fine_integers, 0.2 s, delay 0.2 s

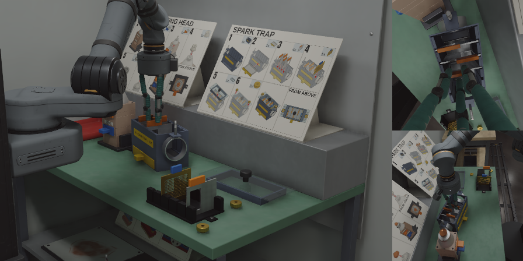R 546 151 141, 0 -1 -100, 97 26 -1, 25. Camera -563 -1228 625, 65 70 -29, 73 -68 1
54607,15137,14052,19127,24876,-147,2522

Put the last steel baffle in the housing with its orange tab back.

53598,12982,19097,19121,24870,-179,2525
